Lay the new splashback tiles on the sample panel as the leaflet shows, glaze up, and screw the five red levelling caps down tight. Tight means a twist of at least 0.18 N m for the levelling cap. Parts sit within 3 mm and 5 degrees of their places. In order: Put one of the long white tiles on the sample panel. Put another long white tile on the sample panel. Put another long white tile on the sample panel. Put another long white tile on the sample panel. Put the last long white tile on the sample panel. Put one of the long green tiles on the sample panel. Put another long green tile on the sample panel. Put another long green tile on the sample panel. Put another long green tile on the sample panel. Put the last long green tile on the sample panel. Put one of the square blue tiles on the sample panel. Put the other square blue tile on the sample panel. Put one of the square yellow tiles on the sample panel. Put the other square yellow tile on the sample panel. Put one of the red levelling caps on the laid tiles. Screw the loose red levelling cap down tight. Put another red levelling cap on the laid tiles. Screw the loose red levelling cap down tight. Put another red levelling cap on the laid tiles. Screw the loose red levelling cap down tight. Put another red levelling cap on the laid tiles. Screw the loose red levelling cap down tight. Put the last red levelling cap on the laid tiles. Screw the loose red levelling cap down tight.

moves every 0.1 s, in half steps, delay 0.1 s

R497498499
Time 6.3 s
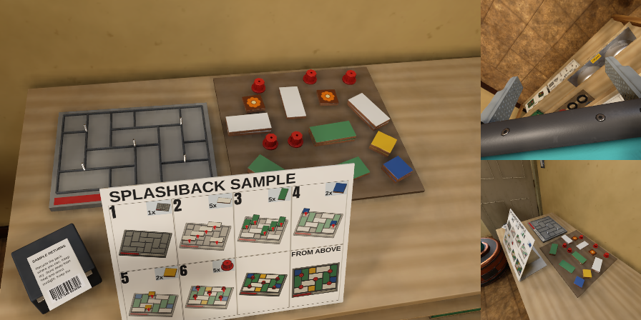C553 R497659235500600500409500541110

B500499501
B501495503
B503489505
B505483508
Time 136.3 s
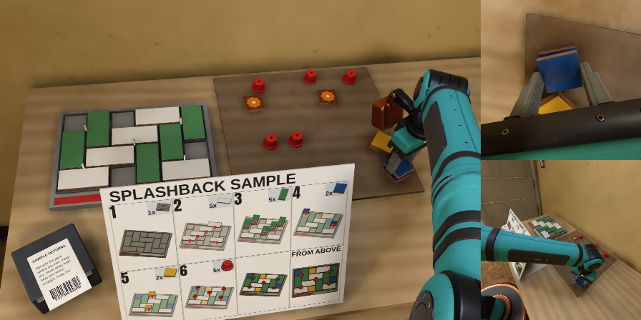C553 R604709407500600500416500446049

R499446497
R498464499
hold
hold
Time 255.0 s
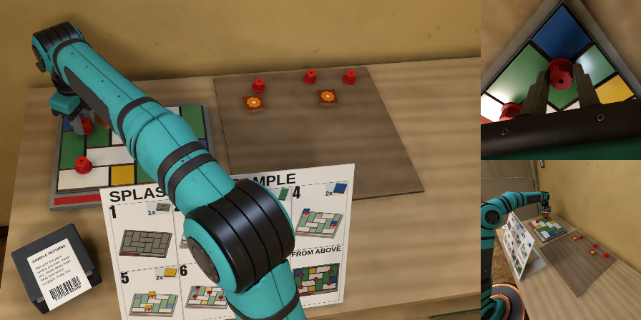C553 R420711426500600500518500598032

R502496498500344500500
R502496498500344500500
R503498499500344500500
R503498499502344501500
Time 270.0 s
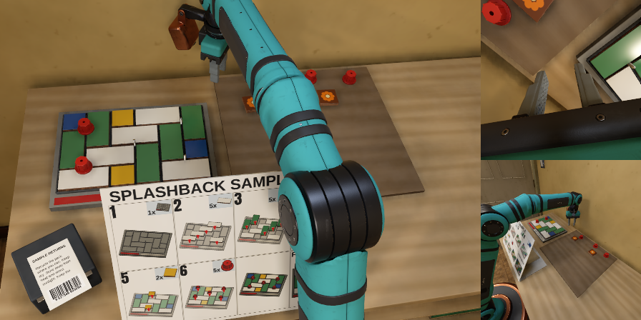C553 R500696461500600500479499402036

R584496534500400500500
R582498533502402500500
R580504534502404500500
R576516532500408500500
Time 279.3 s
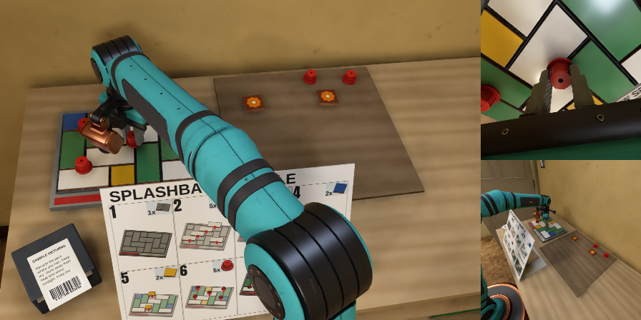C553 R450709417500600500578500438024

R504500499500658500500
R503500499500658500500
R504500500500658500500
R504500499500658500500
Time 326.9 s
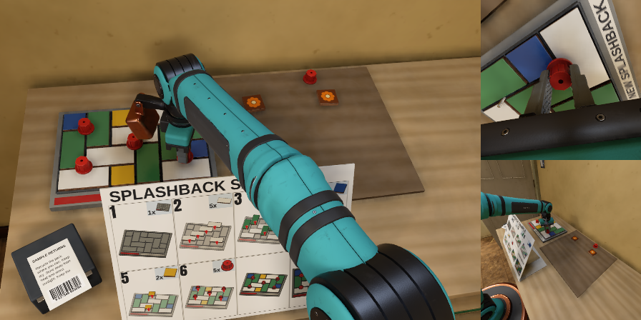C553 R480710407500600500464500407024

R501500497500656500500
R502500499500656500500
R501500499500656500500
R501500498500656500500
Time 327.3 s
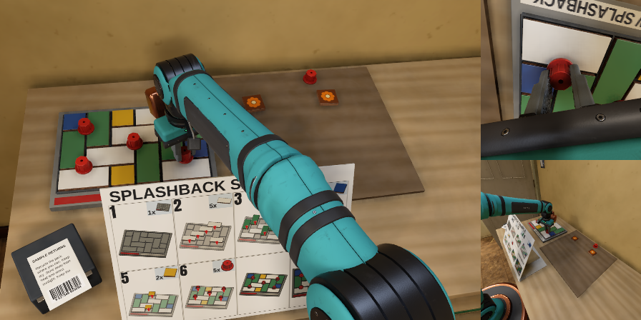C553 R480710407500600500407500464024

R501500498500658500500
R500500498500658500500
R502500498500656500500
R501498498500656500500
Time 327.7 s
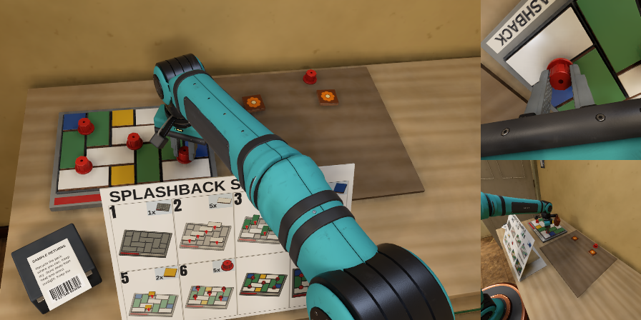C553 R480710407500600500411500545024

R501498497500656500500
R500498497500656500500
R501498498500656500500
R501498498500656500500
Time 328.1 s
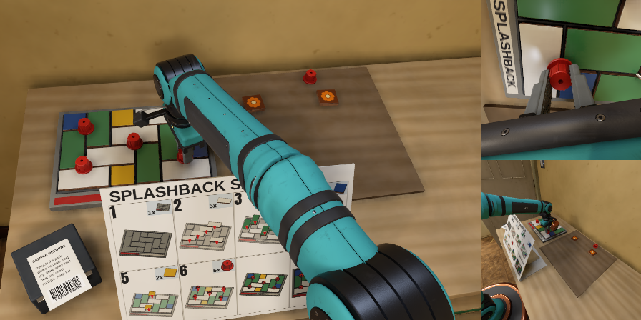C553 R480710407500600500473500596024

R501498498500658500500
R500498498500658500500
R500498498500650500500
R501498497500610500500
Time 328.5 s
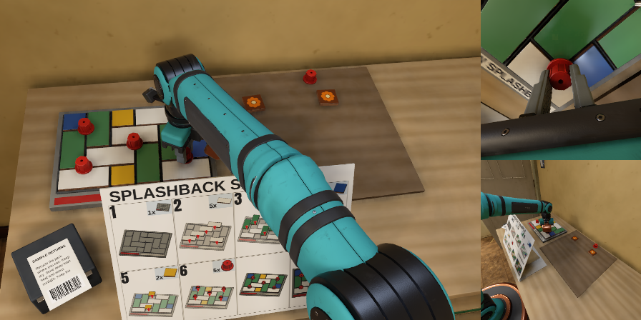C553 R480710407500600500554500584024

R502498499500564500500
hold
R501498499
hold
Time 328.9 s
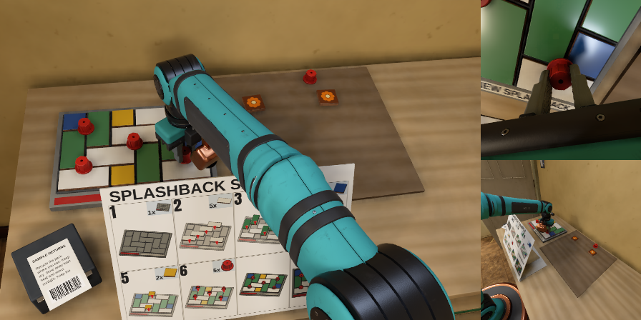C553 R480710407500600500575500567024

hold
R501498499500500500515
R501498499500500500507
hold
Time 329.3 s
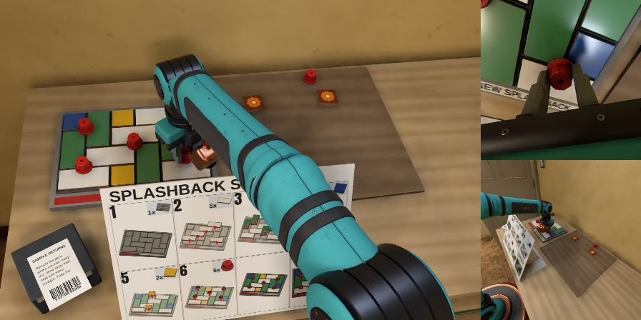C553 R480710407500600500575500566039

hold
R501498499500492500500
R501498499500454500500
R501498499500410500500
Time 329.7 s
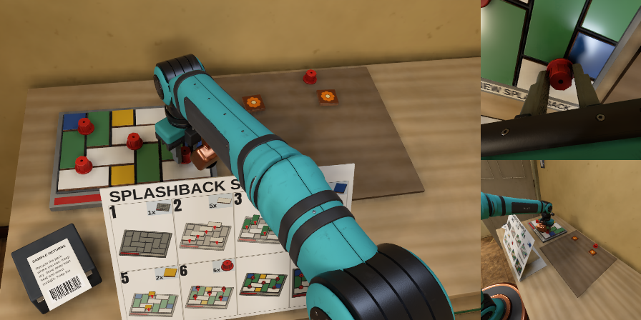C553 R480710407500600500571500570031

R501496499500372500500
R502496499500354500500
R499496498500346500500
R499498498501344502500
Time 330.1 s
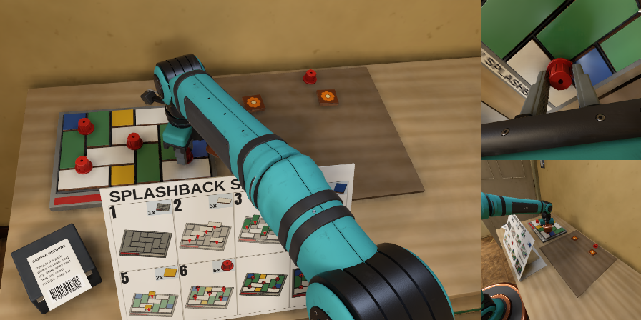C553 R480710407500600499508501600031

R500498498500344502500
R502498498502344500500
R503498499502344501500
R501498498502344501500
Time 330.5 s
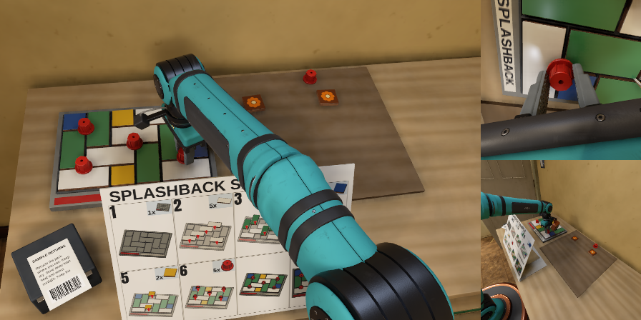C553 R480710407500600500432500573031

R501498499500344500500
R502498499500344500500
R502496499500344500500
R502496500500344502500
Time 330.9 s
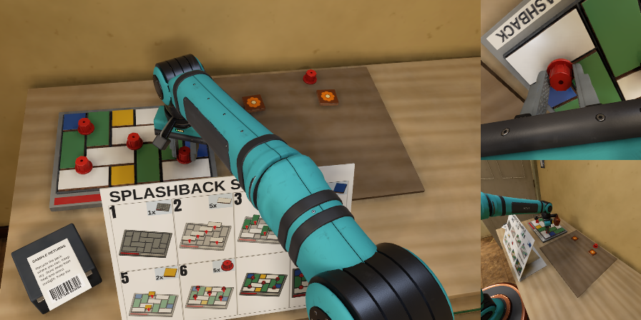C553 R480710407500600500400500498031

R500496498500344502500
R500498498500344502500
R501498498500344500500
R501498498500344500500
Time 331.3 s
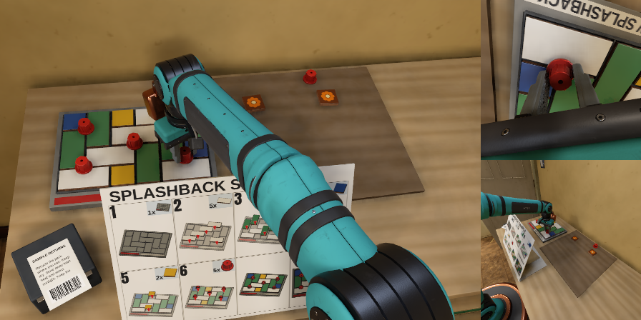C553 R480710407500600500434500425031

R502498499500342500500
R502498499500342500500
R502498499500344500500
R502496500500344500500
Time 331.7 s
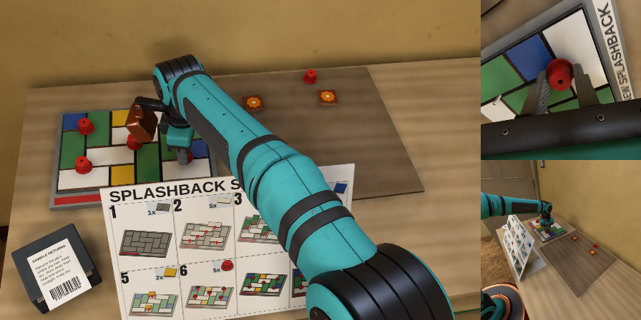C553 R480710407500600500512500401031

R502496498500344500500
R501496498500344500500
R501498498500344500500
R501498499499344499500
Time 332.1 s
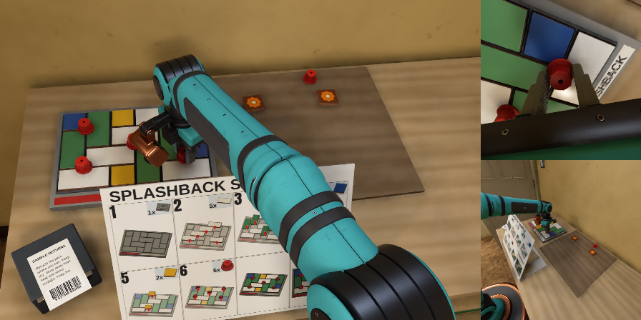C553 R480710407500600501581500442031

R502498499499344498500
R502498499498350501500
R500498498500390500500
R500498498500434500500
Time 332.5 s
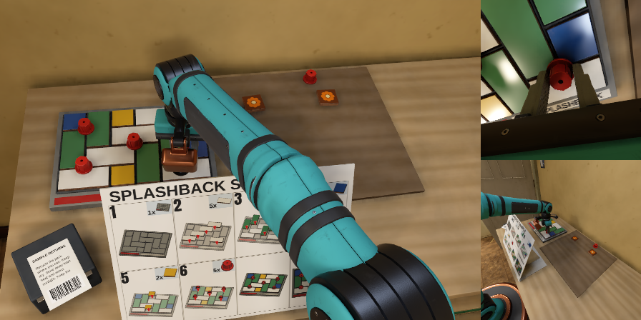C553 R480710407500600500599500517031

hold
R502498499500490500484
R502498499500498500500
hold
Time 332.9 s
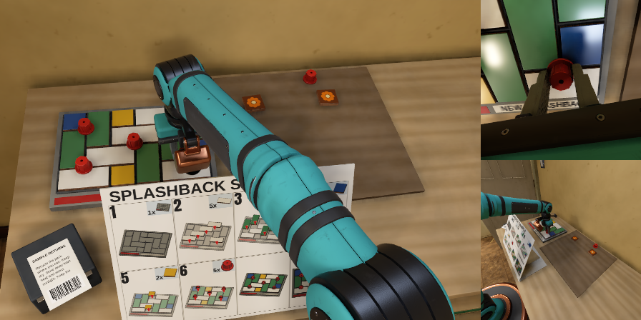C553 R480710407500600500596500529024

hold
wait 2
R501498498500546500500
R501498498500594500500
R501498498500632500500
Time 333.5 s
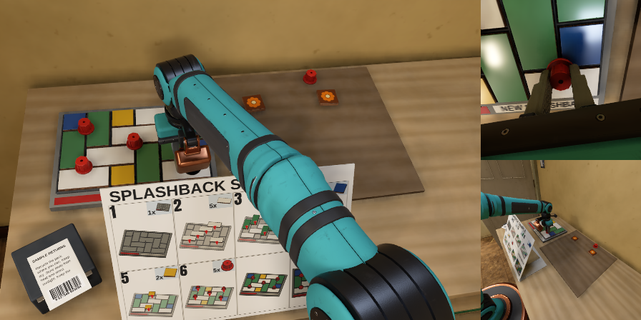C553 R480710407500600500598500519024

R500498498500648500500
R502498500500654500500
R502498499500656500500
R502498499500656500500
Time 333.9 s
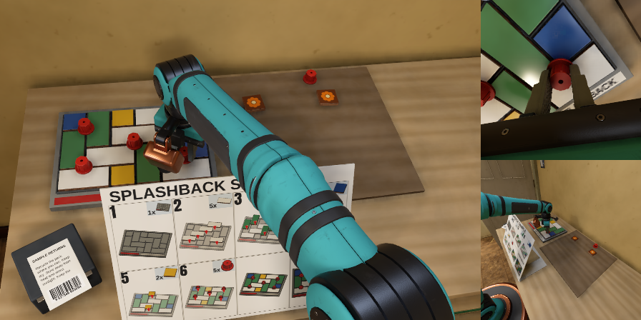C553 R480710407500600500583500445024

R502498499500656500500
R501498498500656500500
R501498498500656500500
R502498499500656500500
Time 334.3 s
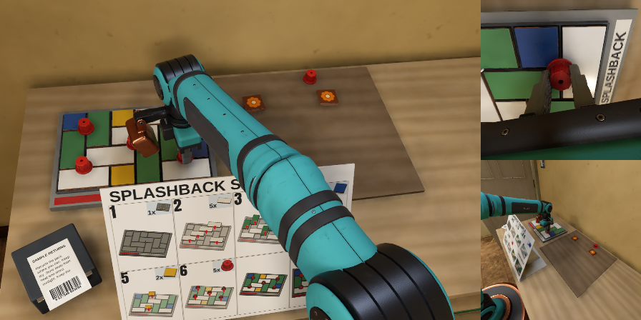C553 R480710407500600500515500401024

R502498498500656500500
R502498498500658500500
R501498497500658500500
R502498499500656500500
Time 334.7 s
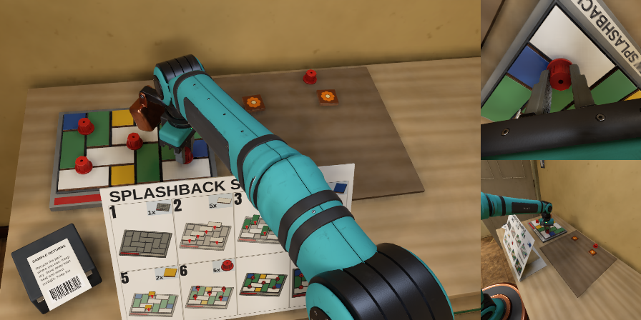C553 R480710407500600500437500422024

R501498499500656500500
R501498498500656500500
R501498498500656500500
R500498498500656500500
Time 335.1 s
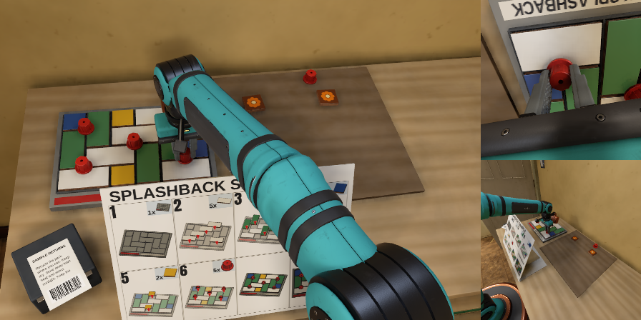C553 R480710407500600500400500495024

R502498498500656500500
R501498498500656500500
R501498497500658500500
R500498497500658500500
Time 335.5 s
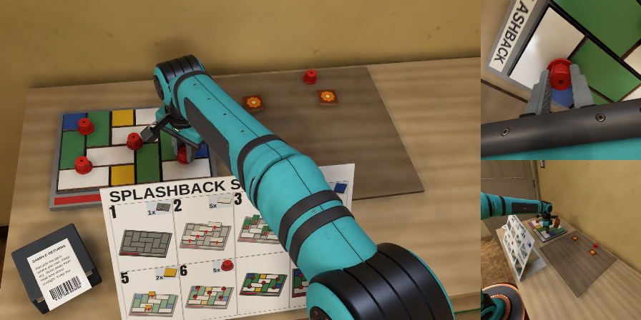C553 R480710407500600500429500570024

R501498498500658500500
R501498498500656500500
R501498498500656500500
R500498498500656500500
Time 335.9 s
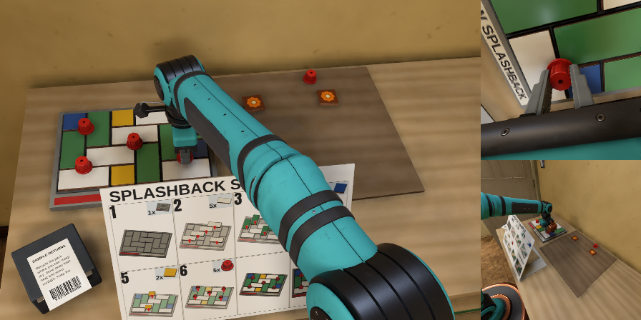C553 R480710407500600500505500600024

R500498498500648500500
R501498497500610500500
hold
R501498499500528500500
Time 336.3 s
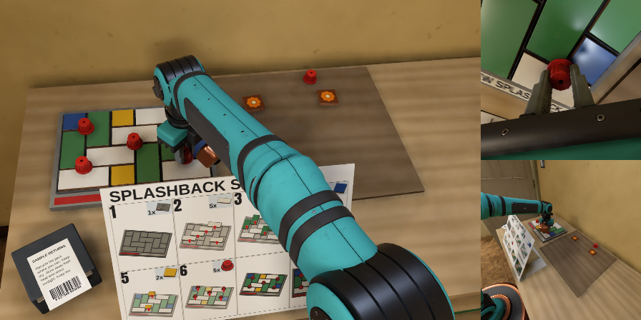C553 R480710407500600500570500572024

hold
hold
hold
R501496499500500500515
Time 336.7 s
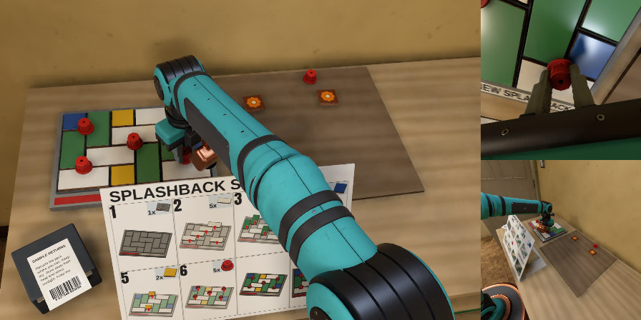C553 R480710407500600500575500566024

R501496499500500500508
hold
hold
R501498499500492500500
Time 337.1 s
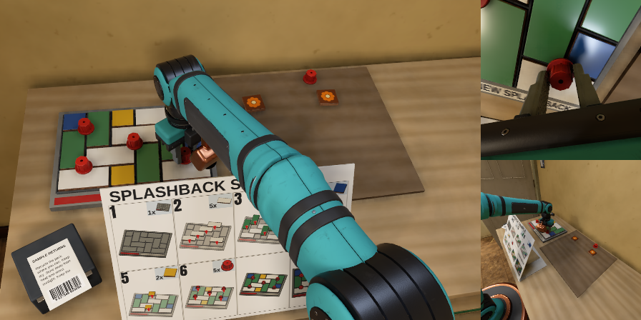C553 R480710407500600500575500566032

R501498499500454500500
R501498499500410500500
R501498499500372500500
R502498499500354500500
